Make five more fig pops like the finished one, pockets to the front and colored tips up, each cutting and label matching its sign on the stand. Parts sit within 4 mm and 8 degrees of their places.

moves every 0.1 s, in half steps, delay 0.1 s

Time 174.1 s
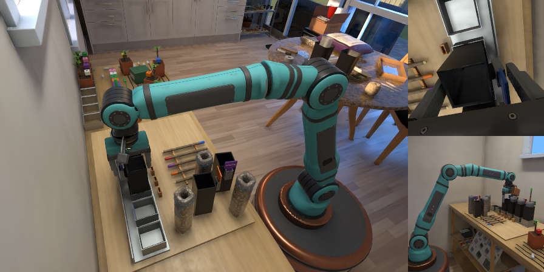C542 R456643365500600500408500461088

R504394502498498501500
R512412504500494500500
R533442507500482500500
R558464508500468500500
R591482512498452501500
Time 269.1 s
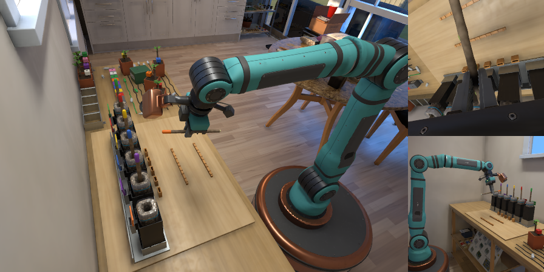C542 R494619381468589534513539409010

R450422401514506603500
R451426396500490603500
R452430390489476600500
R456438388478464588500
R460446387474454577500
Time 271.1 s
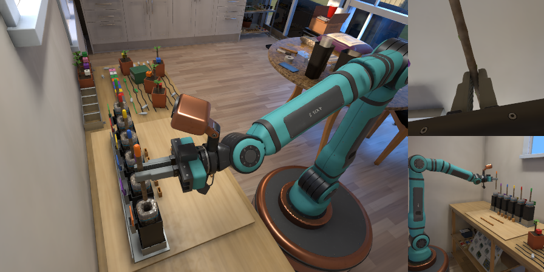C542 R473596322405500467533505406010

R502546503
R501550502
R502560503
R502574503
R502586503
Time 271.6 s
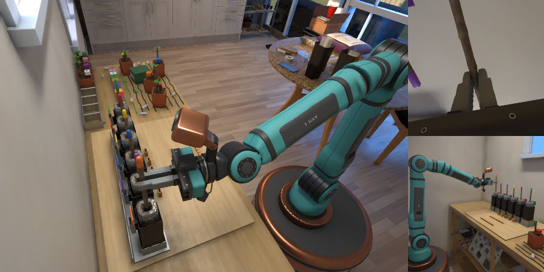C542 R473605322405500467533505406010

R501586502
R502570503
R502552503
R502526503
hold
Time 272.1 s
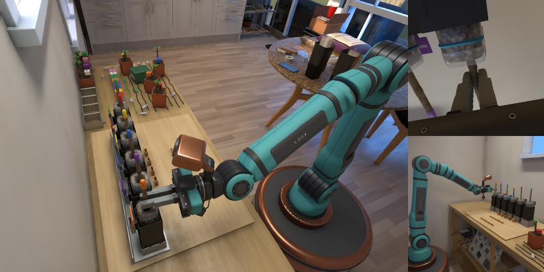C542 R473623323405500467533505406010

hold
hold
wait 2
R502494503
hold
hold
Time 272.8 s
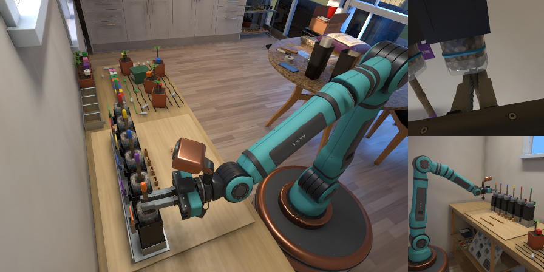C542 R473624323405500467533505406010

hold
R502496503500500500516
hold
hold
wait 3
R522498507
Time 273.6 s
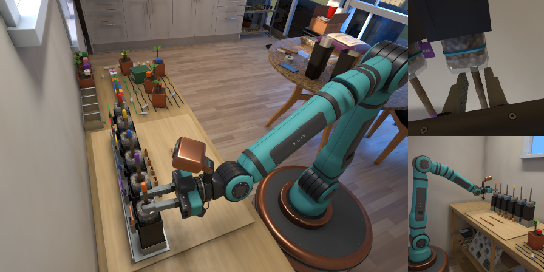C542 R473624323405500467533505406026

R540496514
R550488518
R541478516
R524454508
R512428504
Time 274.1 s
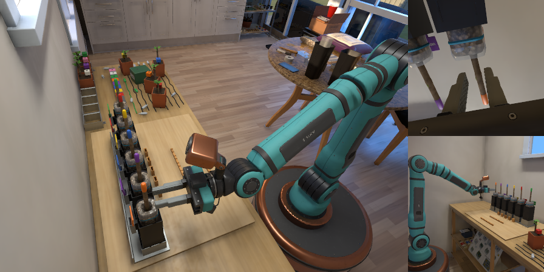C542 R481621326405500467533505406026

R504398502
R504384502
R503392501
R507412503
R522450507
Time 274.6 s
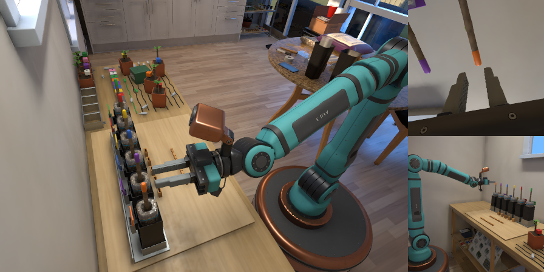C542 R481599326405501467533505406026

R541484516498500501521
R569518525
R585544531498500501528
R588570533500500500500
R580584531
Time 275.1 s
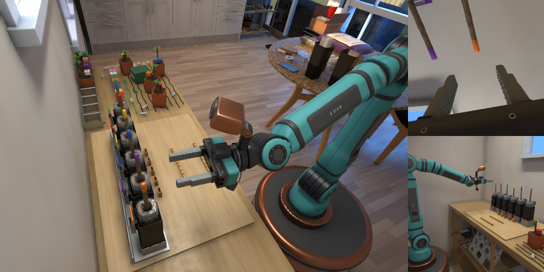C542 R495603331405500467533504406059

R560580526
R540562517
R521536510
hold
hold
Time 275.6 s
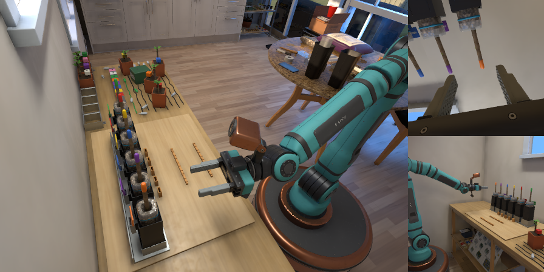C542 R503616334405500467533504406059

hold
hold
hold
hold
hold
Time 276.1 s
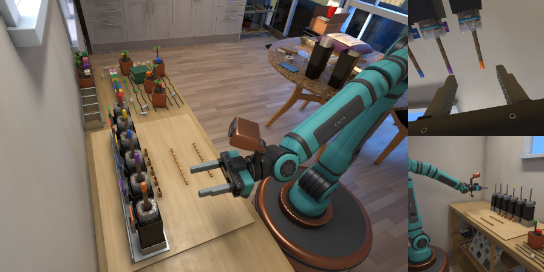C542 R503616334405500467532504406059

hold
hold
hold
hold
hold
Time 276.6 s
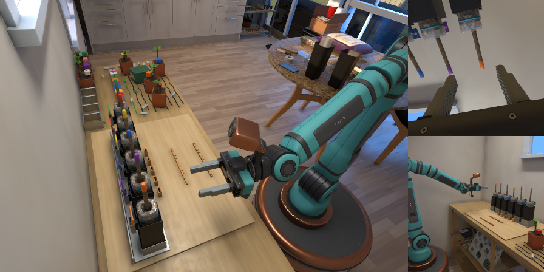C542 R503616334405500467533504406059

done
